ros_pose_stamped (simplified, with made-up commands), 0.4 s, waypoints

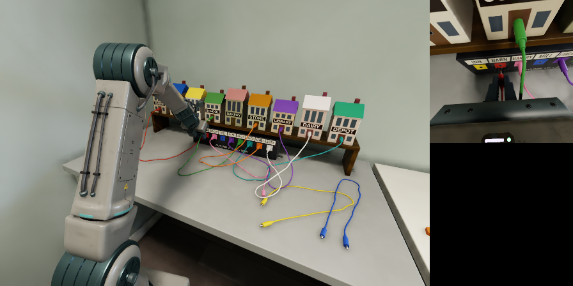R 699 -16 65, 64 -16 -75, -24 -97 0, 10. Base. Camera -112 -253 430, 88 19 -43, 21 -98 1
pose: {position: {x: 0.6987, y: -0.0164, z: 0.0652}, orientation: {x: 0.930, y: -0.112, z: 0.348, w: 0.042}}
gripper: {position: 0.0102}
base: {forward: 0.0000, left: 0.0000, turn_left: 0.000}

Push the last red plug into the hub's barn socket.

pose: {position: {x: 0.7173, y: -0.0210, z: 0.0650}, orientation: {x: 0.930, y: -0.112, z: 0.349, w: 0.042}}
gripper: {position: 0.0002}
base: {forward: -0.0001, left: 0.0000, turn_left: 0.000}
